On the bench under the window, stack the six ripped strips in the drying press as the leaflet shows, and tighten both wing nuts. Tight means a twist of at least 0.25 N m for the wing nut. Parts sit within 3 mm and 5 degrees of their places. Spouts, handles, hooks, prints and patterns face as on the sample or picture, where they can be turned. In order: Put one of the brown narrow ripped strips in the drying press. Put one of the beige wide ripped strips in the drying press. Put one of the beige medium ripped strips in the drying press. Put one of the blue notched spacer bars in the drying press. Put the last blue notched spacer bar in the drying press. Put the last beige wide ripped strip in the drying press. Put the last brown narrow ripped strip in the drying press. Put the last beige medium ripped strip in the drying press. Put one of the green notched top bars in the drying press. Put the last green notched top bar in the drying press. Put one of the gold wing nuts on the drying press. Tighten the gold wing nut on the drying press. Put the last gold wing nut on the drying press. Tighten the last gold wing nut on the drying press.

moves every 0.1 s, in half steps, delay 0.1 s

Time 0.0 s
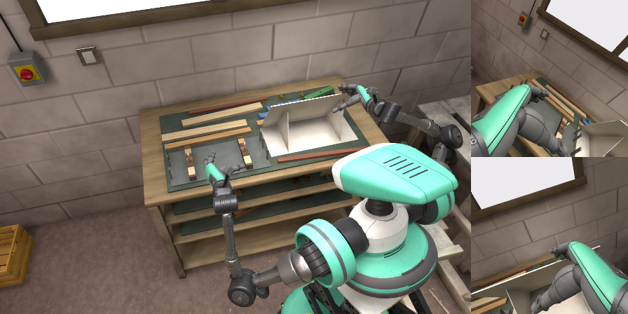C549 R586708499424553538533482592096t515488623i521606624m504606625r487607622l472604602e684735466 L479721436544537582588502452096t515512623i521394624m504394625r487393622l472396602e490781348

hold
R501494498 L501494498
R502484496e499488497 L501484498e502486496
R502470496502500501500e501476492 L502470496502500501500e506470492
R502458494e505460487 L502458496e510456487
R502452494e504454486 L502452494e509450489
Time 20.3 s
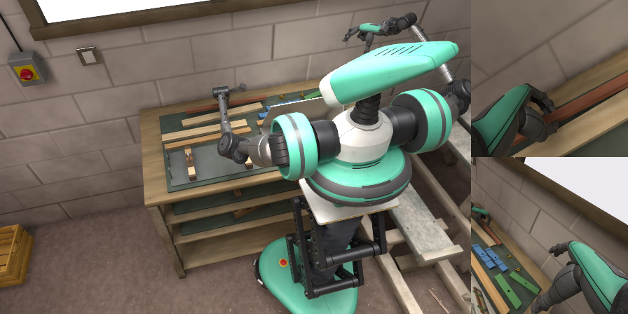C549 R616696567470595509443475578096t515488623i524605624m506606625r490540566l479539560e687697483 L473768569511598518524515404015t515470624i524441625m506441625r490458556l478459551e485724455

L468474402e440506403
L469476400t502476492i498512496m499512495
L471476399
L475478397
L476480395500502497500
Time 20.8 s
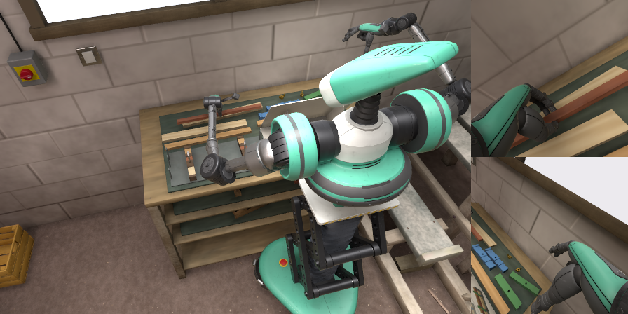C549 R616696567470595509443475578096t515488623i524605624m506606625r490540566l479539560e687697483 L465761544511598518524515404014t515470624i523441625m506441625r490457556l478459551e471726431

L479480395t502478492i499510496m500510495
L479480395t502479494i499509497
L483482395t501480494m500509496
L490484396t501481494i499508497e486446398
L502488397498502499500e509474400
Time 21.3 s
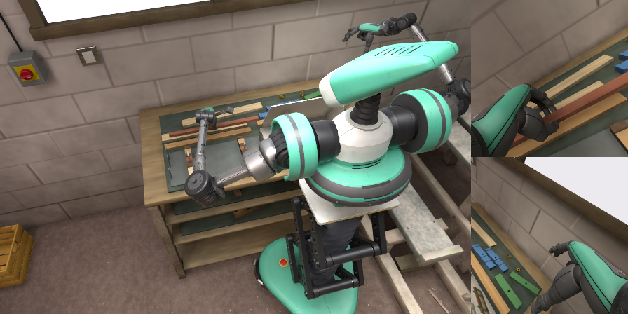C549 R616696567470595509443475578096t515488623i524605624m506606625r490540566l479539560e687697483 L461757518512598518523515404014t515471624i524441625m506441625r490457556l478459551e461715403

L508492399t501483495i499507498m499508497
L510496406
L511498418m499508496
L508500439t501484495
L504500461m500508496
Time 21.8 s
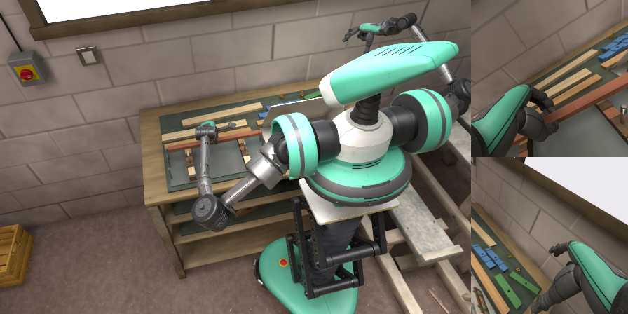C549 R616696567470595509443475578096t515488623i524605624m506606625r490540566l479539560e687697483 L463755495512598518522515404015t515471624i524441626m506441625r490457556l478459551e469715380

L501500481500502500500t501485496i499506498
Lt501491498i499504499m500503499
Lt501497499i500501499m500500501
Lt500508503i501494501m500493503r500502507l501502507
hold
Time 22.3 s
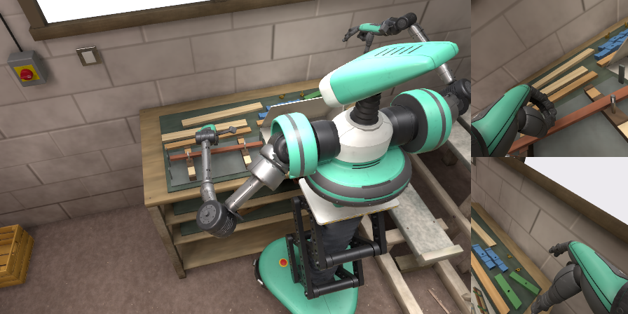C549 R616696567470595509443475578096t515488623i524605624m506606625r490540566l479539560e687697483 L464756491512598518521515403000t516457621i523447624m506447623r490457556l478459551e472716375

Li501495502r500502506
Lr500500502
Lt500501501r500500502l500500502
L500500500t500505501i500496500m500495500r500500502
L500506500t500510500i500490499m500490500r500500502
L500512503497502500500t500510500i500490500m500490500
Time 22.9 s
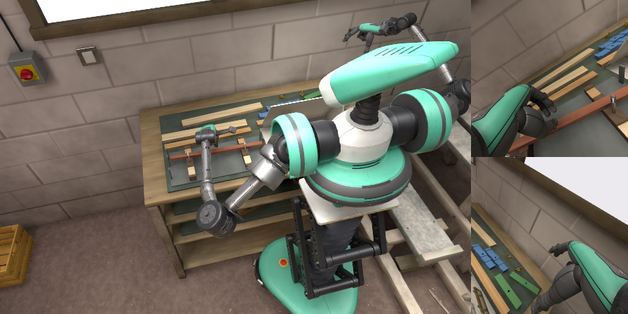C549 R616696567470595509443475578096t515488623i524605624m506606625r490540566l479539560e687697483 L464756491512598517521515403011t515466624i524440626m506440625r490459564l479461559e472716376

L499520504493502500500r500501501
L501526506490502500500
L500530507492502501500
L501528506493504500500t500501500
L500522503
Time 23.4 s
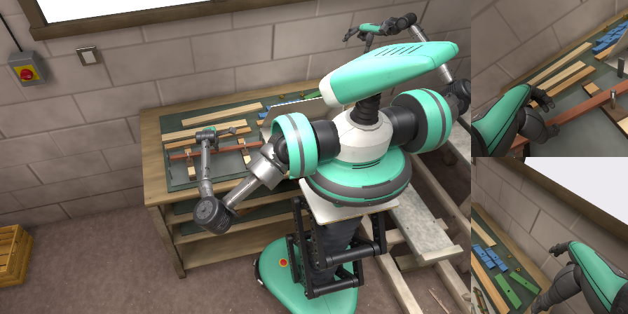C549 R616696567470595509443475578096t515488623i524605624m506606625r490540566l479539560e687697483 L464761492512599512520509402030t515476624i524431626m506430625r490460566l479461559e470715379

L500514503496502499500
hold
hold
hold
L501506498502498501500
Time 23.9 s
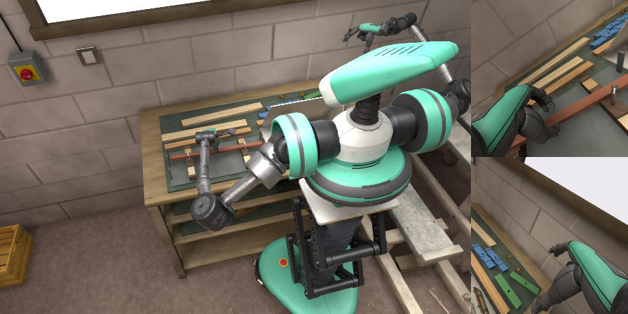C549 R616696567470595509443475578096t515488623i524605624m506606625r490540566l479539560e687697483 L464764493513599508518506402031t515476624i524431626m506430625r490460566l479461559e468714381

L501514498
L501520498
L498520499
L500518500
L500512500
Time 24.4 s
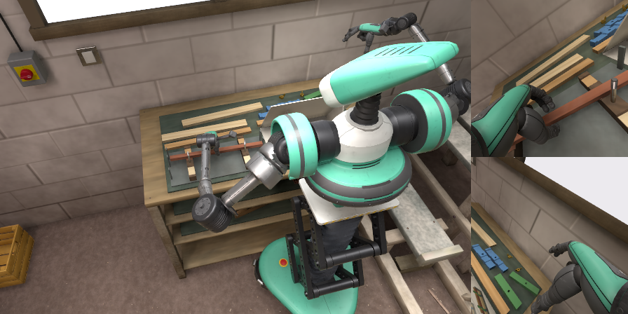C549 R616696567470595509443475578096t515488623i524605624m506606625r490540566l479539560e687697483 L464768493513599509519507402031t515476624i524431626m506430625r490460566l479461559e469715380

L500506500
hold
hold
Lt500497500i500504500m500502500
Lt500492500i500506500m500508500
Lt500489500m500511500
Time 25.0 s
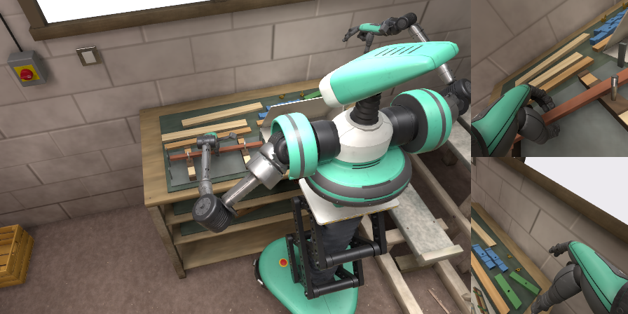C549 R616696567470595509443475578096t515488623i524605624m506606625r490540566l479539560e687697483 L464770493512599509519507402030t515476624i524431626m506431625r490460566l479461559e469716381

Lt500495500i500506500m500505500
Lt500499500i500506500m500502500
Lt501493498i499505499m500504498r500500499
Lt502483494i498507497m500508496r500500497l500500497
Lt503475491i498510496m500511495l501500497
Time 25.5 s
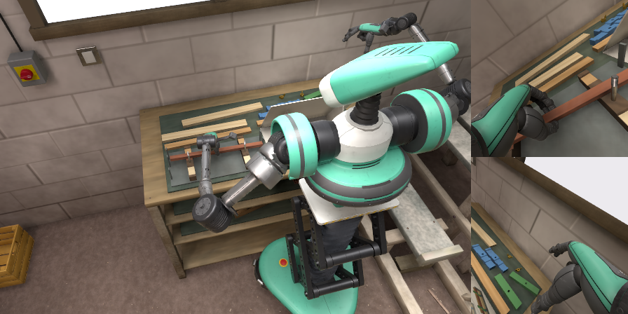C549 R616696567470595509443475578096t515488623i524605624m506606625r490540566l479539560e687697483 L464770493512599509519507402017t515470625i524439626m506438625r490460566l479461559e469716381

Lt502477491r500500497
Lt502477491i498512496m499512495r500500497l501499498
Ll501499498
Lr500500497l500500498
Lr500500497l500500498
hold
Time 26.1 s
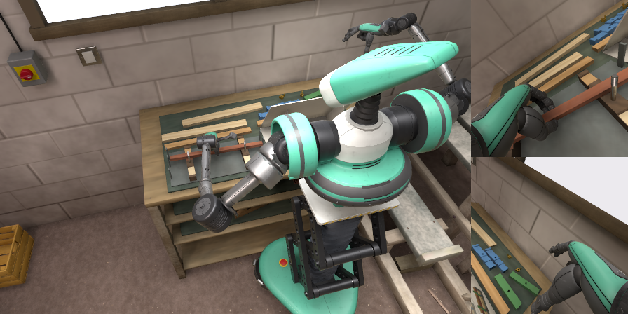C549 R616696567470595509443475578096t515488623i524605624m506606625r490540566l479539560e687697483 L464770493512599509519507402014t515467624i523438625m506439625r490460560l479460554e469716381

L500496500r500499498l500499498
L500490500
L500486500
L500488500r499499499l500499499
L498492499
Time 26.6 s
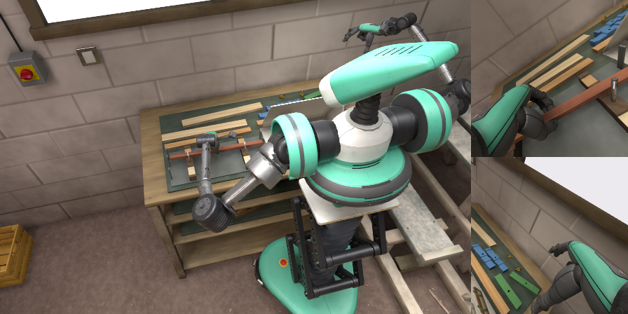C549 R616696567470595509443475578096t515488623i524605624m506606625r490540566l479539560e687697483 L464768493512599509519507402014t515467624i523438625m506439625r490459558l479459552e469716380

hold
L500498500r500499499
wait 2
L501500496498500499500
L502500491500498497500
L500500493498498496500
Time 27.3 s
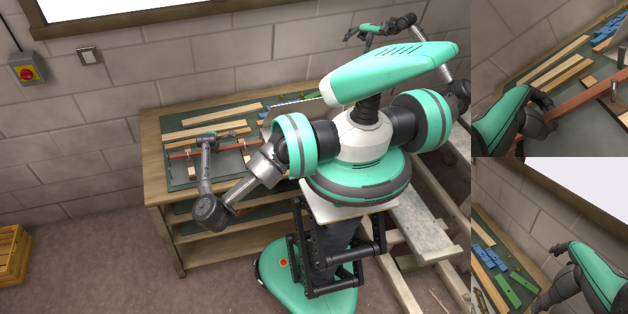C549 R616696567470595509443475578096t515488623i524605624m506606625r490540566l479539560e687697483 L464767492513599509519506402014t515467624i523438625m506439625r490458556l478458551e469715380

L501500496498498496500
L500504500
L500510500
L498510503
L499504504
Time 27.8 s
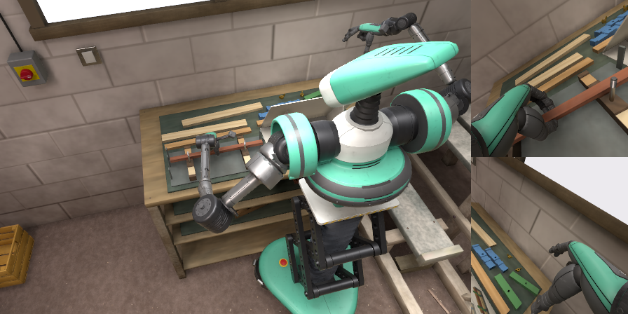C549 R616696567470595509443475578096t515488623i524605624m506606625r490540566l479539560e687697483 L464769492515599508521505402014t515467624i523438625m506439625r490458556l478458551e469716380

L501500498
L502500491
L502502494
L500504500
L499504504
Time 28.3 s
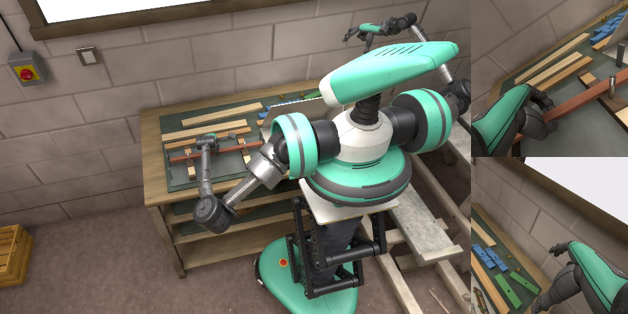C549 R616696567470595509443475578096t515488623i524605624m506606625r490540566l479539560e687697483 L464770491515599508520505402014t515467624i523438625m506439625r490458556l478458551e470716379

hold
hold
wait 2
Lt501489497i499506499m500506498
Lt500501500i500501500m500501500
Li500499500m500499500
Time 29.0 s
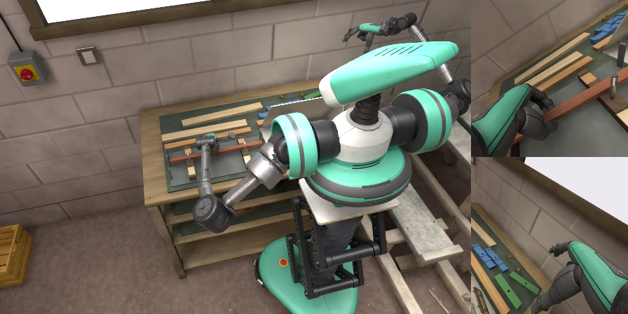C549 R616696567470595509443475578096t515488623i524605624m506606625r490540566l479539560e687697483 L464770492515599508521505402014t515468624i523438626m506438625r490458556l478458551e469716380

Lt500501500i500498500m500498500
Lt500501500
Lt500502500i500497500m500497500
Lt500505500i500496500m500496500r500501503l500501501
Lt500504500l501503503
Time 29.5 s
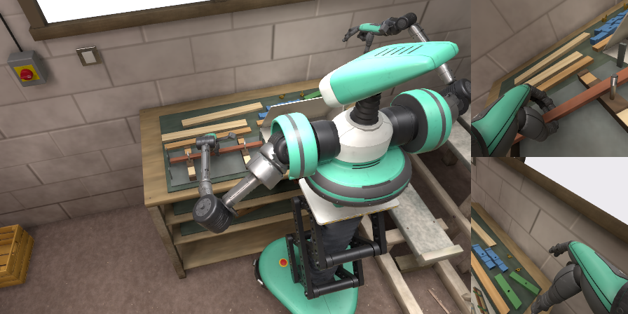C549 R616696567470595509443475578096t515488623i524605624m506606625r490540566l479539560e687697483 L464770492515599508521505402020t515470624i524435626m506436626r490458556l478458551e469716380

Lr500503505l501502505
Lr500501506l500501503
Ll500500502
Lr500499503l500500502
Lr500500502
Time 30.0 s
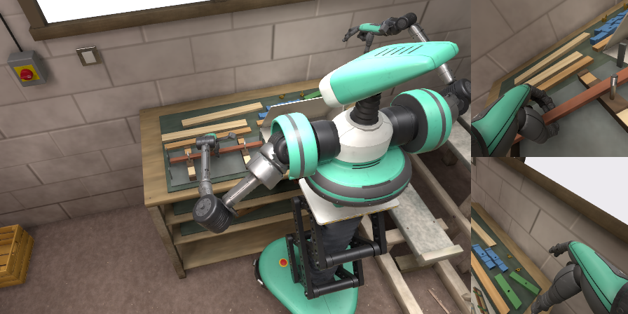C549 R616696567470595509443475578096t515488623i524605624m506606625r490540566l479539560e687697483 L464770492515599508521505402027t515474624i524432626m506432626r490460563l478461556e469716380

Lr500500502
Ll500500502
L500498500
L496490505500500497500
L493478512l501500501
L487462525499500494500
L481450539499498492500e467474538
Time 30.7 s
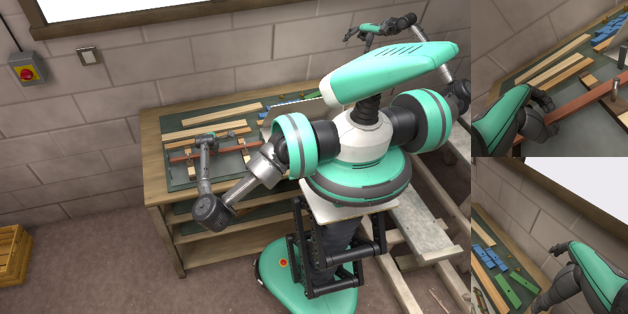C549 R616696567470595509443475578096t515488623i524605624m506606625r490540566l479539560e687697483 L464768493516598508521504402027t515474624i524432626m506432626r490460566l478461559e468715381

L474450555497498490500
L470458570497500490500t500503500i500498499m500498499
L467478575499500492500t500508500i500492499m500492499
L464496575t500513500i500487500m500487500e478492576
L466516577500498497500t500511500m500488500e502536581
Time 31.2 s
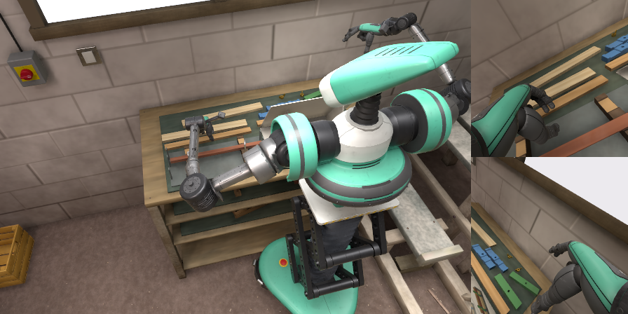C549 R616696567470595509443475578096t515488623i524605624m506606625r490540566l479539560e687697483 L458758507524597506521501402032t515477624i524430625m506430625r490460566l479461559e458707396

L467530585
L472540589501500498500
L475540581501500498500
L482534564
L488524543
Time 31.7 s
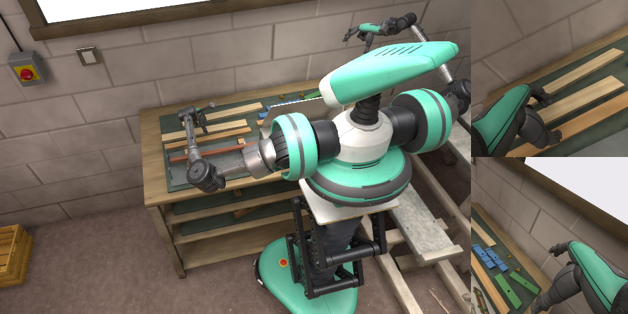C549 R616696567470595509443475578096t515488623i524605624m506606625r490540566l479539560e687697483 L449765527526596506522500402054t515488624i524419626m506418625r490460566l479461559e462718419

L495516524
L498506509502500501500
hold
hold
hold
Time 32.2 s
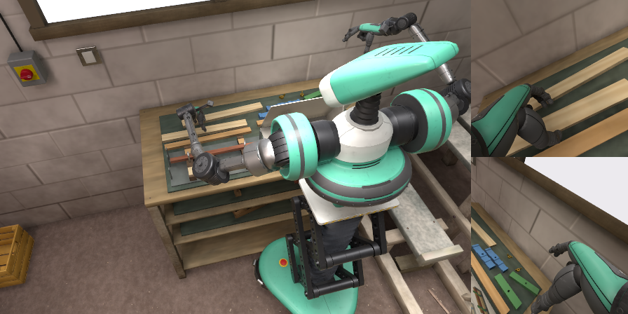C549 R616696567470595509443475578096t515488623i524605624m506606625r490540566l479539560e687697483 L447768533526596506522500402054t515488624i524419626m506418625r490460566l479461559e465720426

L502508501
L502516501
L500526503
L500530503
L500530503
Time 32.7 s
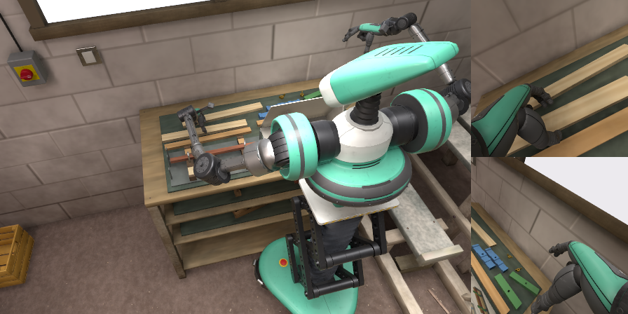C549 R616696567470595509443475578096t515488623i524605624m506606625r490540566l479539560e687697483 L447772533526596506522500402054t515488624i524419626m506418625r490460566l479461559e466721427

L502528501
L500520500
L500514500
L498506499
Lm500500501
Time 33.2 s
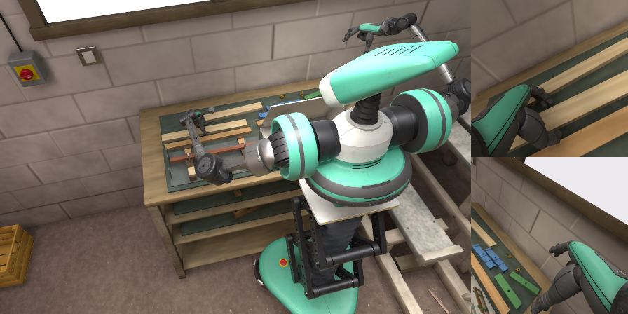C549 R616696567470595509443475578096t515488623i524605624m506606625r490540566l479539560e687697483 L448777534526596506522500402054t515488624i524419626m506419624r490460566l479461559e467723428

hold
Lt500496500i500503500m500502501
Lt500491500i500508499m500507500
Lt500488500i500512499m500512500
Lt500494500i500505500
Lt500501500i500499500m499507500
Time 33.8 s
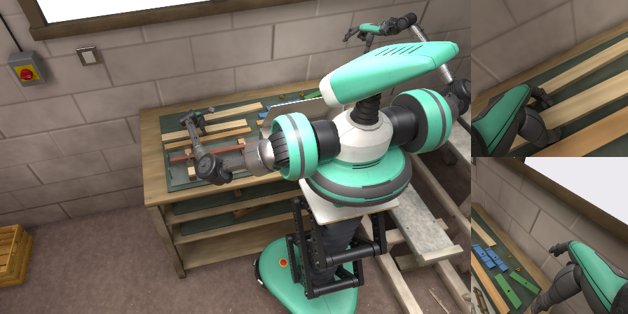C549 R616696567470595509443475578096t515488623i524605624m506606625r490540566l479539560e687697483 L447777534526596507522501402043t515482624i524426625m507422625r490460566l479461559e467723428

Lt501492498i499504499m499499499r500500499l500500499
Lt502482496i499509498m499503498r500500497l500500497
Lt502475494i499512498m499507497
Lt502478495m500509498r500500497
Lt502478495i499514498m500511498r500500497l501499498
Li499515497l501499498
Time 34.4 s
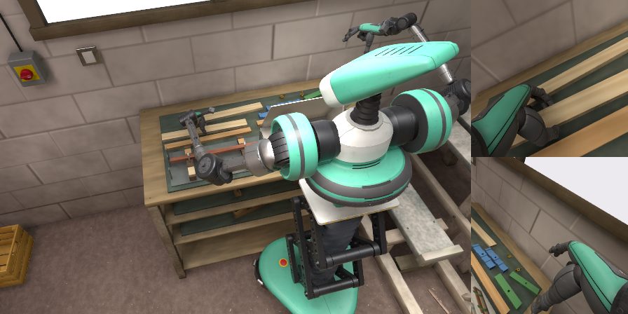C549 R616696567470595509443475578096t515488623i524605624m506606625r490540566l479539560e687697483 L448777534526596507522501402038t515478624i524425625m506425624r490460563l479461557e467723428

Lt502478494r500500497l501499498
L501504498r500500497l500500498
hold
L501502498t502477494i498513497r500499497l500500498
L501496498
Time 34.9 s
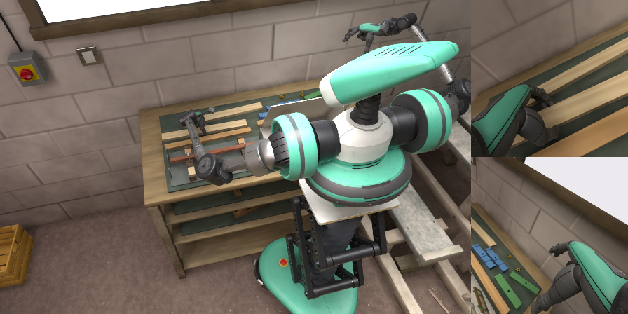C549 R616696567470595509443475578096t515488623i524605624m506606625r490540566l479539560e687697483 L447777534526596507522501402038t515478624i524426625m507426625r490460559l479460553e467723428

L501486498
L501472498t502480495i499512498m499508498r500499499l500499499
L503456490t502483496i499510498m499506498l500499499
L508446476500502500500t502484496r499499499
L509442457t502482496i499511498m500507498r499499499l500499499
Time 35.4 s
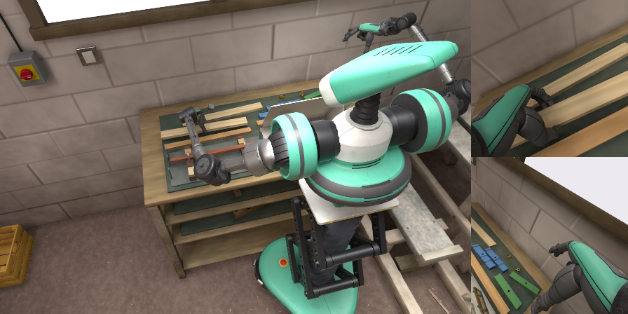C549 R616696567470595509443475578096t515488623i524605624m506606625r490540566l479539560e687697483 L448771532526596506522500402038t514479624i524426625m506425625r490459557l478459552e466722427

L512436440502500501500t503479495i499513498m500509498
L517436423500500503500t503477494i499514497r500498499
L522432417
L526434417499502502500e477434413
L527434420m499509497e498466419
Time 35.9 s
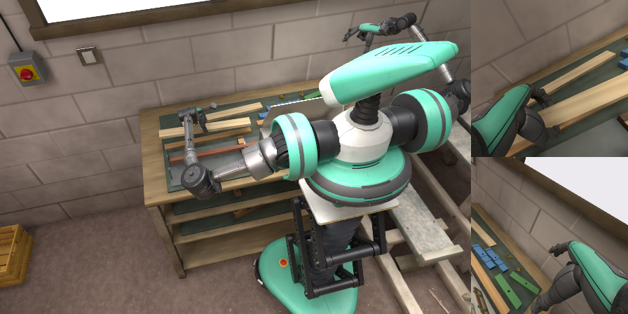C549 R616696567470595509443475578096t515488623i524605624m506606625r490540566l479539560e687697483 L452755516524597507522502402038t514479624i524427626m507426625r490457556l478458551e458711407

L528438419e519508424
L529444414
L531456411
L532470409501500498500
L533494412501498496500
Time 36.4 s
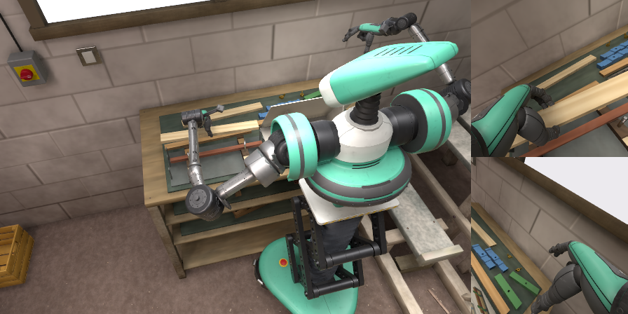C549 R616696567470595509443475578096t515488623i524605624m506606625r490540566l479539560e687697483 L460742495523597507521502402038t514479624i524427625m506426625r490457556l478458551e463712388

L532524419
L527546433498500496500
L519560444
L514558458
L509544472
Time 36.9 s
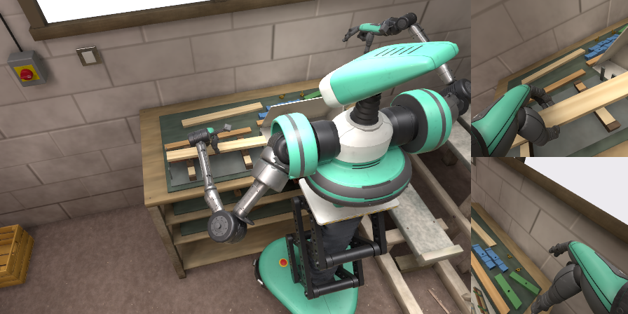C549 R616696567470595509443475578096t515488623i524605624m506606625r490540566l479539560e687697483 L466751477526596507522502402038t514479624i524427625m506426625r490457556l478458551e480722372

L505524484498500499500
hold
L501502498
hold
hold
L498504499
